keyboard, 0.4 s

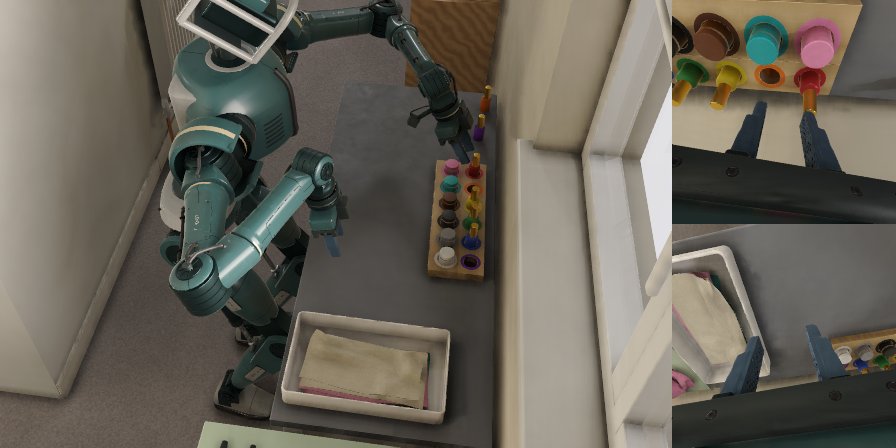R 2 1197 1023, 21 98 -2, 10 0 100, 46. L 314 1284 1375, 44 89 -15, 34 -1 94, 36. Base. Camera 1399, 0 75 67, 100 0 0

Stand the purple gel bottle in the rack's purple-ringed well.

L> d12 w64 q4
